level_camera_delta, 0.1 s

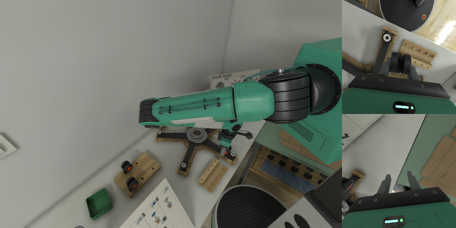R 597 684 834, 1 100 0, 99 -1 -17, 47. L 250 717 525, -1 100 0, -49 -1 -87, 42. Base. Camera 852, -3 65 76, 100 5 0

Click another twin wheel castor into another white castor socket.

R501500500 L552503510500518499490 B500500500
